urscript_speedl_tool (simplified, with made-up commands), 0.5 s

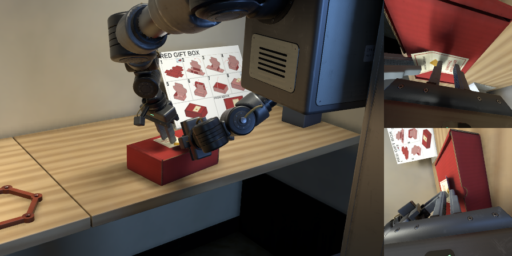R -2 491 1264, -30 43 85, 33 89 -33, 10. L -54 498 1313, 28 90 32, -71 -3 70, 28. Base. Camera 590, 1 33 94, 100 -4 0

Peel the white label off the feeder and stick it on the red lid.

right: speedl(in_tool([0.050, -0.002, -0.092, 0.00, 0.00, 0.00]), a=5)
right: rq_move(222)
left: speedl(in_tool([-0.016, -0.068, -0.032, 0.00, 0.00, 0.00]), a=5)
left: rq_move(190)
set_base([0.000, 0.000, 0.000])
